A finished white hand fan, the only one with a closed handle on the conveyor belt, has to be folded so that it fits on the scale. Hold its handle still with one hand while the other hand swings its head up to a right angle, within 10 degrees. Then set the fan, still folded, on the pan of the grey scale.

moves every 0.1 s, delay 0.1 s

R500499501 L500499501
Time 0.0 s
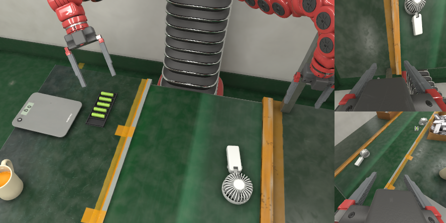C553 R452653396535571438407520471080e432627483 L605673391500600500402500522080e586611436

R500500502500500499500 L499500499
R500501502501501497500 L498502496500500499500
R500503503502501493500 L495506491501500498500
R500506504504502488500 L491511484501499497500
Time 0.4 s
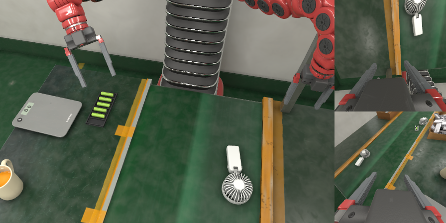C553 R452654396537570439407523471080e431628483 L604674389501600501402501522080e586611434

R499509506505503484500 L486515477501499496500e480503476
R498512507506504480500 L482519473500499496500
R498513508507505478500 L478521471499500495500
R498514508507505476500 L476524473497500494500
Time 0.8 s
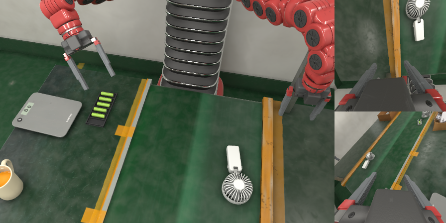C553 R452658398549565442413544477080e429632483 L599680381505600502402505520080e579612426

R499512508507505477500 L473525476495499495500
R499513508507505476500 L470526479492499496500
R498512507507505477500 L467527486490499497500
R497512507507505477500 L465527492488499498500
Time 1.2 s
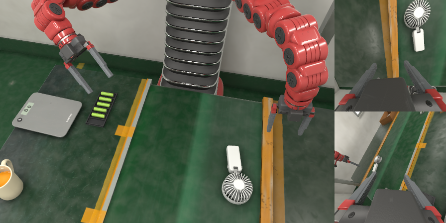C553 R451663400562555443428568487080e427638484 L589689373510599495402511519080e571618424

R498512507507504477500 L464527500486498500500
R498512508507504477500 L463523503484497501500
R498511508507504477500 L464520508484497503500
R498511507507505477500 L464516512485498504500e524535541
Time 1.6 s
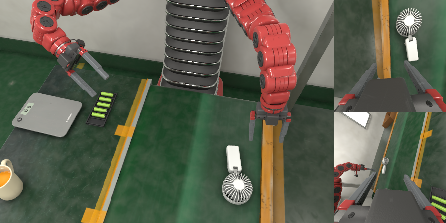C553 R450667403572541444449586496080e426643484 L577698373511597479402514514080e570631437

R497510506507505478500 L464516518487498506500e533535537
R497511506507505478500e498507495 L462517523488497508500e532537534
R497511505507505478500 L463516525489496510500e525537532
R497510505506504480500 L465512523490496511500e517532529
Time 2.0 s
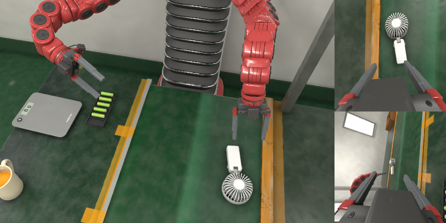C553 R449671404578525443473596506080e425646483 L565703379506594465401510509080e580643449

R498508505505503483500 L473508519492496510500
R499504504504502488500 L481504513494496508500
R500503503503502493500 L489502508
hold
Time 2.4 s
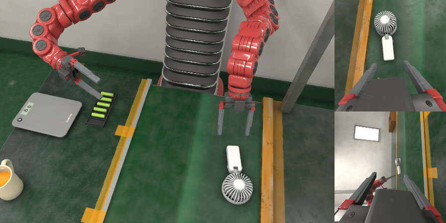C553 R448674405579515441490599511080e423646481 L557706385499591458400501504080e582650456

hold
hold
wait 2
R501497502 L500498501
R500497503 L501497501
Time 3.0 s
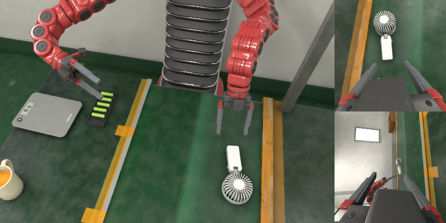C553 R448674405579515441491599512080e424646481 L557706385499591458400500504080e583650456

hold
hold
hold
hold
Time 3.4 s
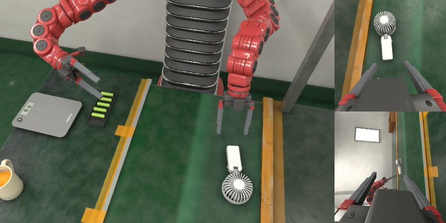C553 R448674406579515441490599512080e424646481 L557706385499591458400500504080e583650456

L502505496
L505512492
L507521486
L508528482499500501484
L505531481
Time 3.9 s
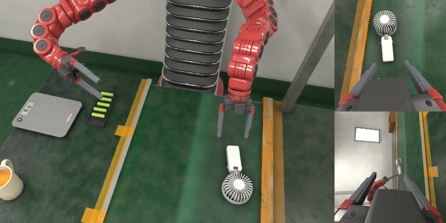C553 R448674406579515441490599512080e424646481 L558711382498591459400500504080e581652455

L504531484
L502525488
L501519493
hold
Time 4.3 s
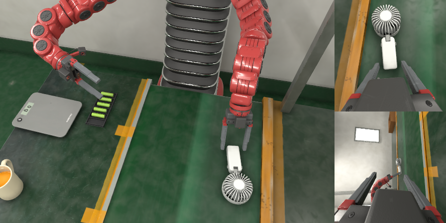C553 R448674406579515441490599512080e424646481 L559721376497591458400499504064e576656452

hold
L501500500
L501499500500500500460
L501499501500500500460
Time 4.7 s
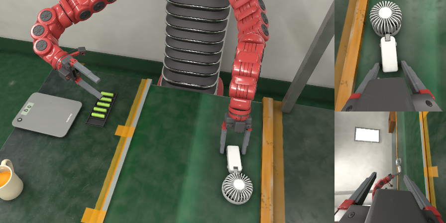C553 R448674406579515441491599512080e424646482 L559723375498591458400499504064e575656452

L501499501500500500460
L501499501
hold
L500498500500500500460
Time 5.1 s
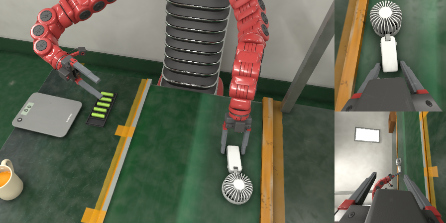C553 R448674406579515441491599512080e424646482 L559723375498591458400499504044e575656452

L500499500500500500460
L500499501500500500490
L501499501500500500490
L501499501500500500490
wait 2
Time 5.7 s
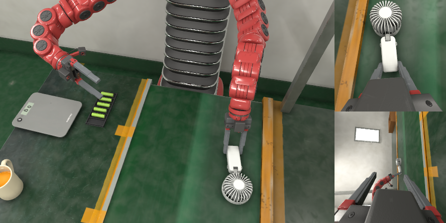C553 R448674406579515441491599512080e424646481 L559723375498591458400499504041e575656452

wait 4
L501499501
hold
hold
L500495501500501500500
L499490502500503500500
L494481502500507500500
L490474502500510501500
L483471503500515502500
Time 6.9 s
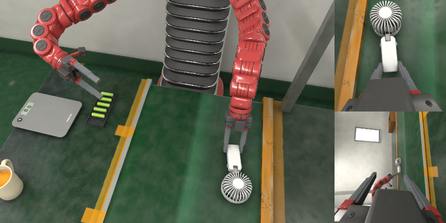C553 R448674406579515441491599512080e424646481 L558719376496591458400500509041e577654452

L478472504500518503500
L472476506500522503500
L469479506500523503500
L468482506499524503500
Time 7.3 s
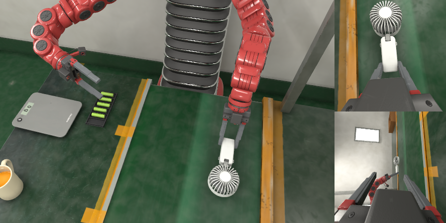C553 R448674406579515441491599512080e424646481 L550711377485591461405497530041e578651451

L467483507500524503500
L467484508500525503500
L467484508500524503500
L467483508499524503500
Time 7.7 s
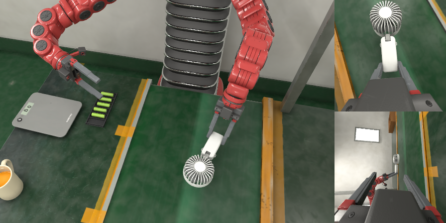C553 R448674406579515441490599512080e424646482 L539706379472590467417494556041e576649448

L467482508500524503500
L468483509500524502500
L468484509500524502500
L468483508500524503500
